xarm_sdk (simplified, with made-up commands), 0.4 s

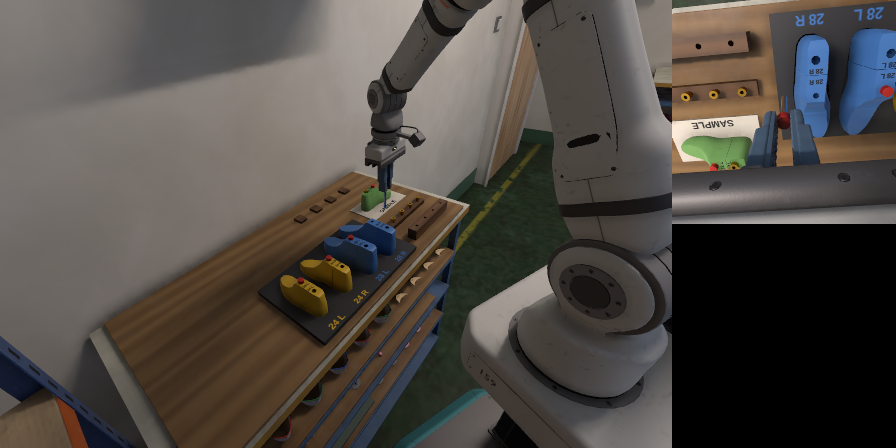R 43 -495 196, 0 0 -100, 94 35 -1, 12. Base. Camera 462 78 589, -34 -74 -58, -88 47 -8
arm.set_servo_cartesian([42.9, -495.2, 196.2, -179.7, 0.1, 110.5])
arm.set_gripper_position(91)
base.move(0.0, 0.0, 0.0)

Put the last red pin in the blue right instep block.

arm.set_servo_cartesian([86.3, -491.5, 189.0, -180.0, 0.3, 110.5])
arm.set_gripper_position(0)
base.move(-0.1, 0.0, 0.0)
